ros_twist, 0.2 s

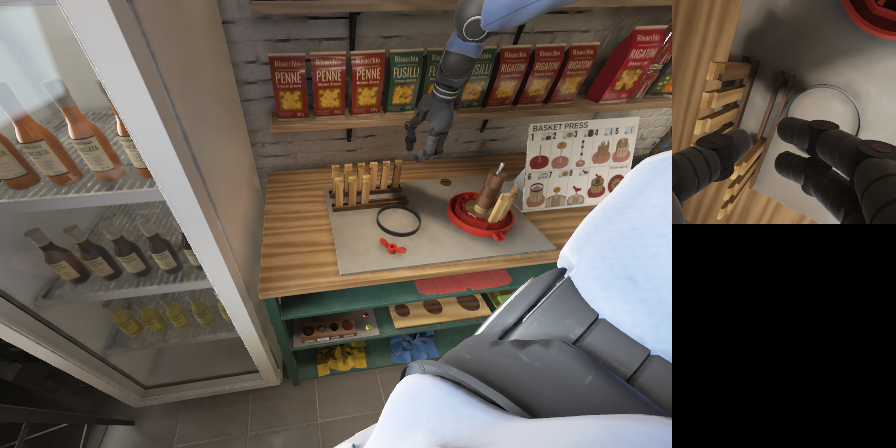R 580 -665 247, 23 -4 -97, -96 16 -24, 19, tips 0 -38 177, 15 4 174, -15 3 174. Base. Camera 121 -56 639, 60 -41 -68, -57 -82 0

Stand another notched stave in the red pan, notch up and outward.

twist: {linear: {x: 0.146, y: 0.152, z: -0.084}, angular: {x: 0.02, y: 0.01, z: -0.46}}
gripper: {position: 0.019}
thumb: {thumb_x: 0.000, thumb_y: 0.000, thumb_z: 0.000}
index: {index_x: 0.000, index_y: 0.000, index_z: 0.000}
middle: {middle_x: 0.000, middle_y: 0.000, middle_z: 0.000}
cmd_vel: {linear: {x: 0.000, y: 0.000}, angular: {z: 0.00}}
